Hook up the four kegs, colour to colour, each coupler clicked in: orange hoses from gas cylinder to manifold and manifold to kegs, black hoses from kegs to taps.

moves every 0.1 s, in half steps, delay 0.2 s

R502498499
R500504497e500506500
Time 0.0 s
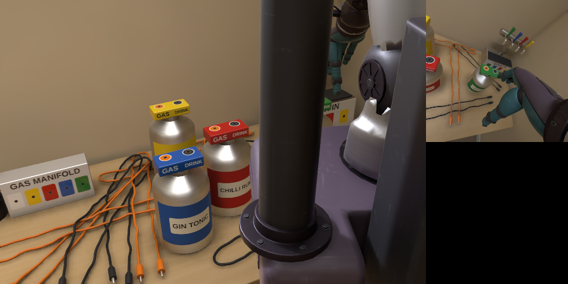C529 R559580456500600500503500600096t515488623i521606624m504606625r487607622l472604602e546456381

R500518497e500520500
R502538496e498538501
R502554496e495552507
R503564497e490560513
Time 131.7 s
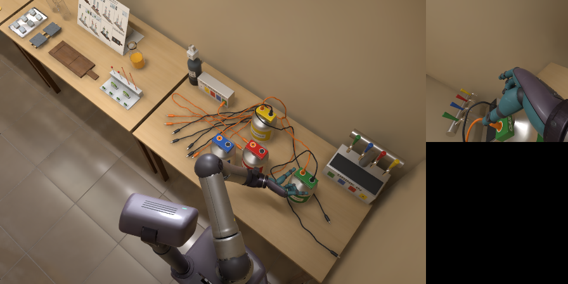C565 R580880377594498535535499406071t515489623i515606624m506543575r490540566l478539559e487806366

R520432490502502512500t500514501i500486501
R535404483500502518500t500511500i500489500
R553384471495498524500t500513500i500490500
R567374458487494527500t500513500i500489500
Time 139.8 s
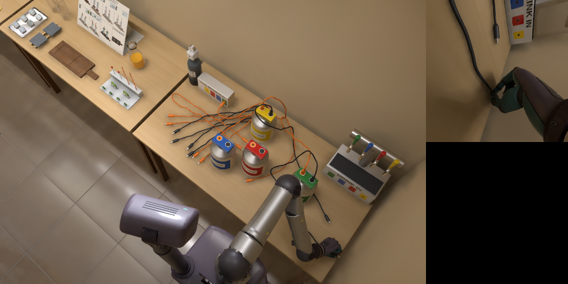C565 R626950313552578464561497579002t513534624i516558626m507544568r490540560l479539554e560841358

R498412519502492500500t506522492i504479491m500500497l500501499
R495386534504484497500t503513496i502486495m500500497r499501499l500501499
R493374555509470496500m500501498e470394502
R492376571513458495500t502515495i502485494r500501499l500501499
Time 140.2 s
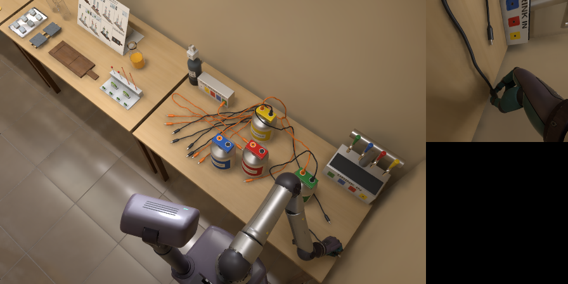C565 R626943314552578464560497580002t515534624i516558626m507544565r490540557l479540552e559835359

R491388584515448495500t502518493i503482493r500502499l500501499
R491402594518442496500t503521492i504479491
R490418602520436496500t503524491i505476490
R492432608522434498500t503526489i505474488
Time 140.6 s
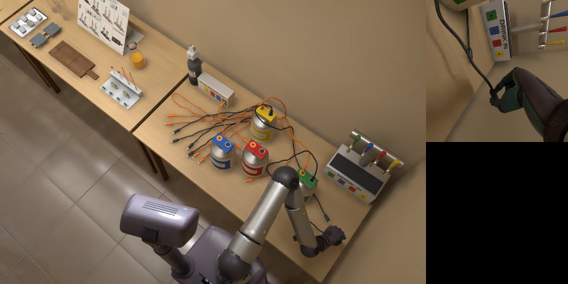C565 R625922327561578483540490591003t516534624i516559626m507545563r490542556l478541551e554815358

R492448612525432501500t503529487i505471486
R493462614525430503500t504529487e522504487
R495478615524428505500
R495492615524428507500t504528488
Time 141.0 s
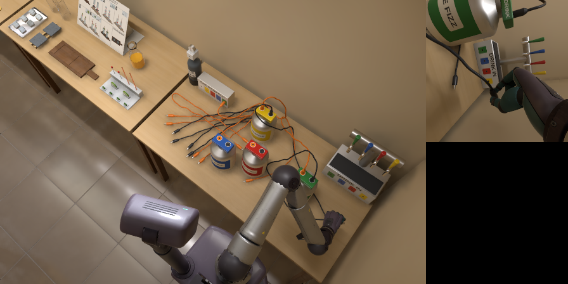C565 R624912344563577510509480598003t515534624i516558626m507545563r490543556l478542551e554811356

R497508617522428508500
R499524616520430510500
R503542616521430512500
R506558611519432514500
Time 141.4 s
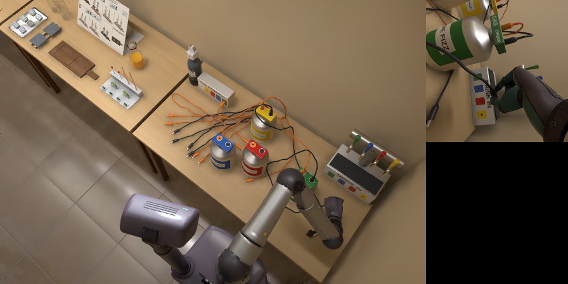C565 R623909364550576542473467590002t515534624i516558626m507545563r490543556l478542551e559815354

R509580602517438515500
R511596592513444514500
R511606575510458510500
R512604559507472507500
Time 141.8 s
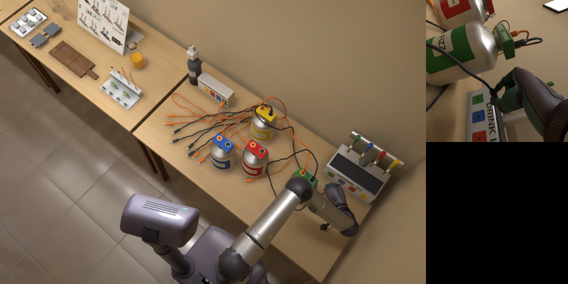C565 R623918384524573564444456570002t515534624i516558626m507545563r490543556l478542551e568831350

R510590541505486503500
R507572525
R505546513
hold
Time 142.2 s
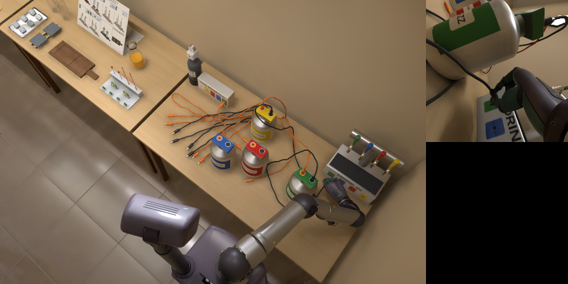C565 R625934395506571570434450556002t515534624i516558626m507545563r490543556l478542551e576854342

R500508502t504526489i504473487
Rt503518494i502481493m500500499r500501499
Rt503513496i501486495
hold
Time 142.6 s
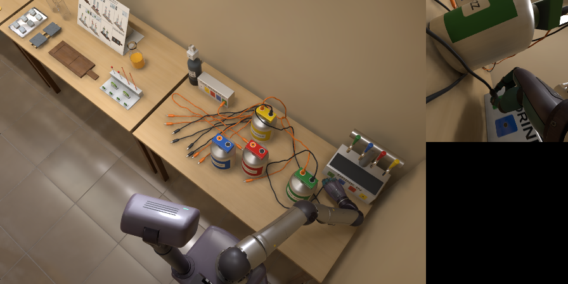C565 R625940397506570571433450555002t515534624i517558626m507545563r490543556l478542551e577860338

hold
hold
hold
hold
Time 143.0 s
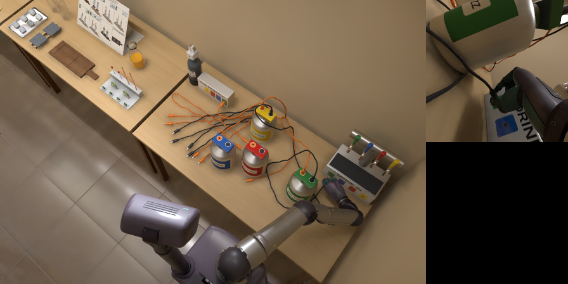C565 R626940397506570571433450555004t515533624i516559626m507545562r490544555l478542551e577860338

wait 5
Rt501514496i503485495m500500501
R500496502
R501494506502500500500
R504492509
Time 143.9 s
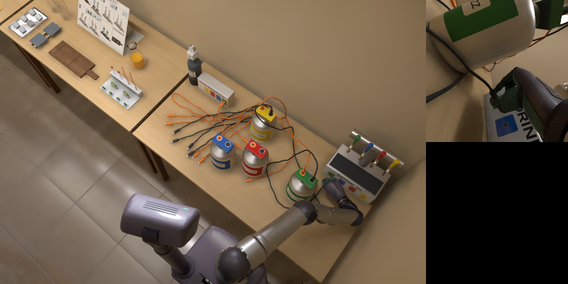C565 R626940397506570571433450555004t515533624i516558626m507545562r490544555l478542551e577860338

R504492511502498498500
R506494511
R506496511
R508498509502500500500
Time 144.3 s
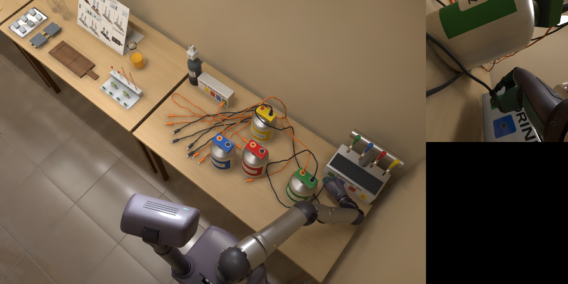C565 R627939399506570571433450554004t514533624i517558626m507545563r490544555l478542551e577861338

R508498509
R510498508
R510498510
R510498510
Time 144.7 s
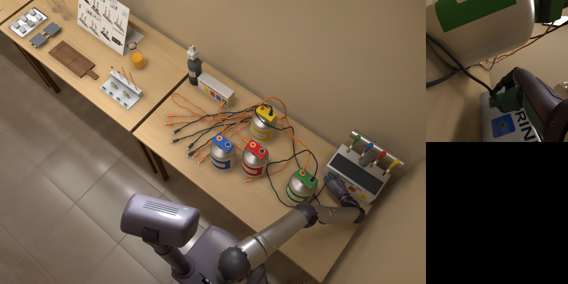C565 R628939401506569572433450554004t514533624i517558626m507545563r490544555l478542551e577863336

R510498510t502516495i501484494
R511496512t502519493i502481492
R513496512t502522492i503478490
R515496513t503525490i505475488
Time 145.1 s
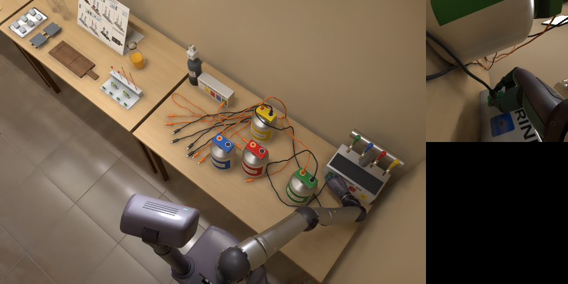C565 R629939402505569572433450554003t515533624i516558626m507545563r490544555l478542551e578866334

R515498515t502527488i505472486
R513498516t502530486i504470484
Rt502529487
R500498498500500500500
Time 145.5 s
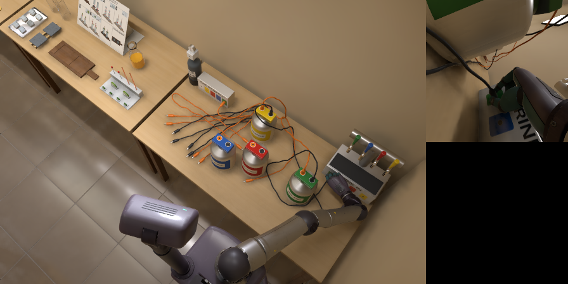C565 R630939403505569572432450553002t517534624i517558626m507545563r490544555l478542550e579870330

hold
hold
hold
hold
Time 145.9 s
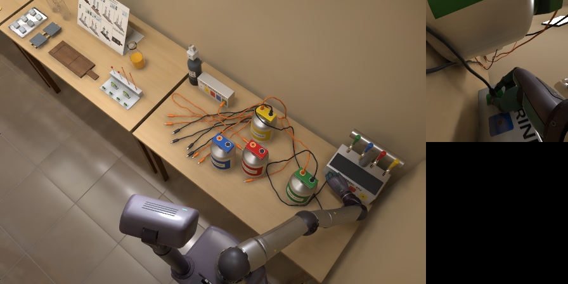C565 R630939403505569572432449553002t517534624i517558626m507545563r490544555l478542551e579869330

R500498498t501517494i502482493
R497498496t500502500i500498500
R497498495t500498500i500502500
R495498495t500496500i500504500
R494498493t500495499i500505499m500500502r500499502l500499501
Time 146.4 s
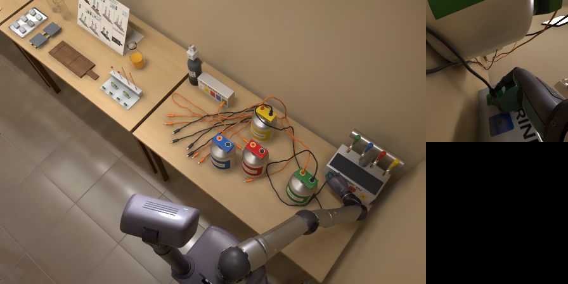C565 R630939403505569572432449553003t517534624i516559626m507545563r490544555l478542551e579869331

R494494489t499495500i499505499m500498504r500499504l500499504
R493476475t499498500i499503499m500499507r500498507l501498506
R492456461498502500500i499501500m500499507r500499504l500500504
R490438443494510501500m500500506r500497504l500500502
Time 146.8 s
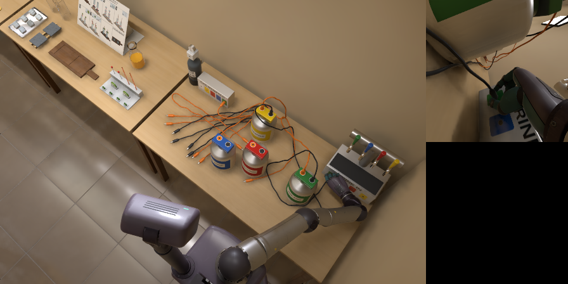C565 R630939402505569572432450553011t516528624i516565625m507544566r490542558l478541553e578865334

R488428431490520502500m499500504r500498503l500500502
R484430424485534505500r500499503
R480438422477550509500m500500502r500500502
R477452427472566514500r500500502l500500502
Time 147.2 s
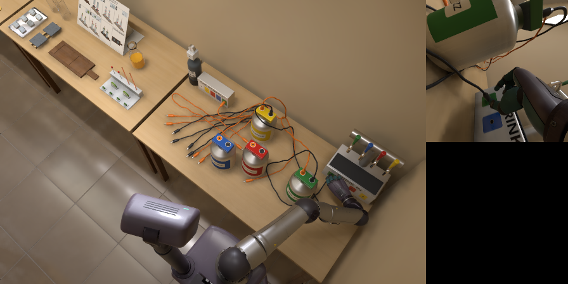C565 R629931395509571570435451558011t516528624i515566625m507543572r490540563l478540556e577852340

R476464433471574516500r500500502
R477476439470578521500
R480484443472578524500l501499501
R481490447475580528500e435418530
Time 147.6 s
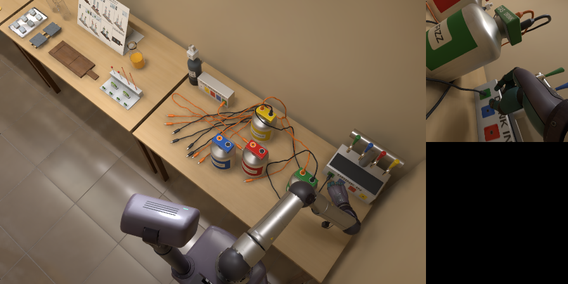C565 R627923383524580555460456581011t516528624i515566625m507543574r490540566l478540559e569831350

R483494448477580529500e438430525
R486498450480580531500e441438520
R488500451484580532500
R488504451488580533500
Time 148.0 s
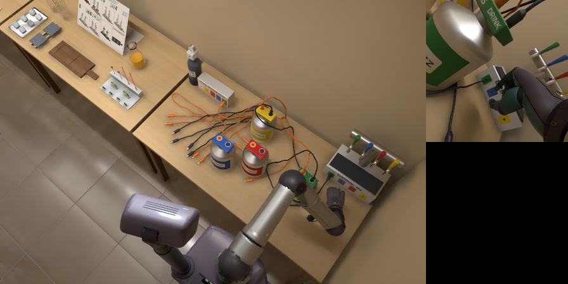C565 R624922373531590530506467594011t516528624i515566625m507543574r490540566l479539560e559816355

R490508453493580534500
R490512453497580535500
R493516455501580536500e492468489
R495522454505580536500
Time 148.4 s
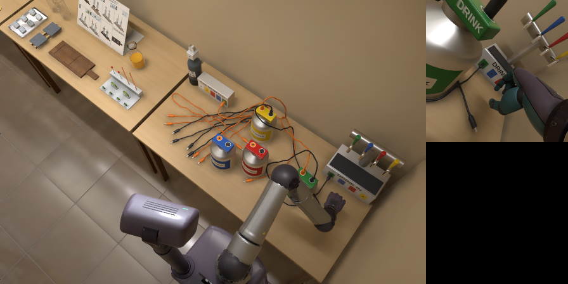C565 R622923364520597510557480580011t516528624i515566625m507543574r490540566l479539560e552806355

R495530454509578535500
R497542458510574531500
R501554463512566526500
R502562471510548518500
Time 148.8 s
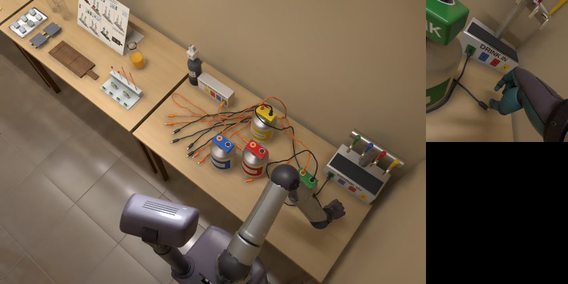C565 R620926357506600507585492551011t516528624i515566625m507543574r490540566l479539560e552803353

R504564481506528511500
R503552487
R503532495
hold
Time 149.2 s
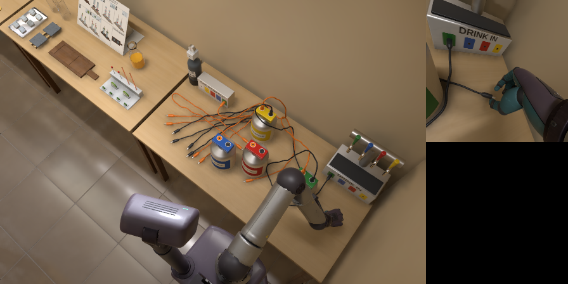C565 R620936353496599513597501523011t516528624i515566625m507543574r490540566l479539560e558807352

hold
hold
hold
R504508501500490498500
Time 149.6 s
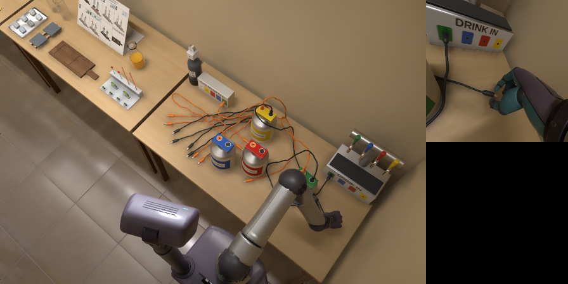C565 R621940352496599513598501521011t516528624i515566625m507543574r490540566l479539560e559811352

R511516502500480498500e521522492
R515526503500474498500e530530488
R515532505500472500500e534534485
R513534503502478500500
R509536502502484500500
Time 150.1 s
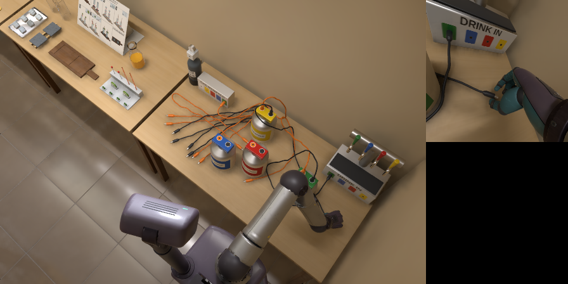C565 R622942353496599512596501529011t516528624i515566625m507543574r490540566l479539560e561813352

R504532499
R500528500
R498522500
R498516498
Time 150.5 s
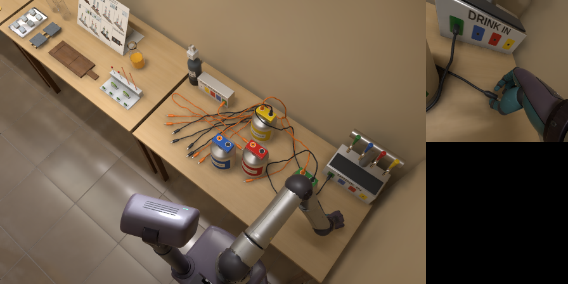C565 R624948353494599512592500539011t516528624i515566625m507543574r490540566l479539560e566819350

R500510498
Rt500503499i500497499r500501499
Rt500508498i501492498m500500498r500500498l500500498
Rt501514496i502487496m500500497r500500497
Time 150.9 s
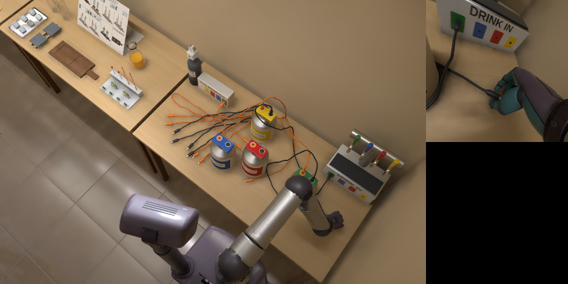C565 R624950353495599513592500540011t516528624i515565625m507543574r490540566l479539560e566821350

Rt501520494i502484494m500500497r500500497l501500497
Rt501515496i501491497m500500497r500500497
Rt501514496i502491497m500500497r500500497l501501497
R500504498t502523492i503482493m500500497r500500497
